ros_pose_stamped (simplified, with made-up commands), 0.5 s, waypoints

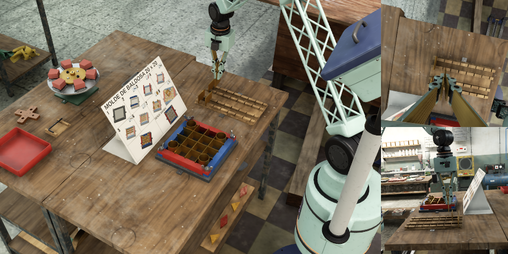R 751 -367 145, 0 0 -100, -100 -8 0, 2. Base. Camera -54 1171 1403, 39 -62 -68, -85 -53 0
pose: {position: {x: 0.7512, y: -0.3672, z: 0.1451}, orientation: {x: -0.735, y: 0.678, z: -0.002, w: 0.000}}
gripper: {position: 0.0017}
base: {forward: 0.0000, left: 0.0000, turn_left: 0.000}

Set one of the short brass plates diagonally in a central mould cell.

pose: {position: {x: 0.6814, y: -0.1837, z: 0.1517}, orientation: {x: -0.849, y: 0.527, z: 0.024, w: 0.015}}
gripper: {position: 0.0002}
